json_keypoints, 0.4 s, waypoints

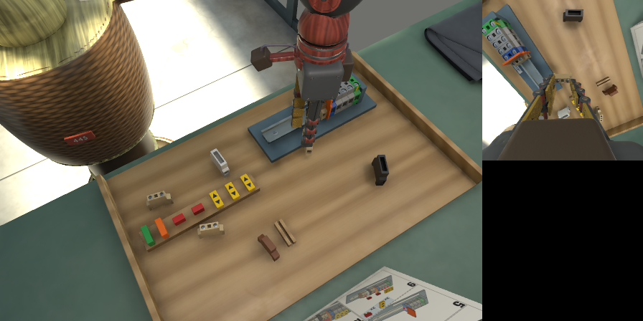R 432 438 135, 3 -1 -100, 95 -30 3, 33. Camera 738 235 644, -48 12 -87, 33 94 -5
{"arm": {"points": [428.5, 438.9, 255.1, 406.7, 445.9, 134.4, 456.9, 430.3, 135.9]}}

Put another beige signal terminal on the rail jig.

{"arm": {"points": [354.7, 477.3, 243.2, 338.2, 475.6, 122.4, 380.8, 482.8, 124.2]}}
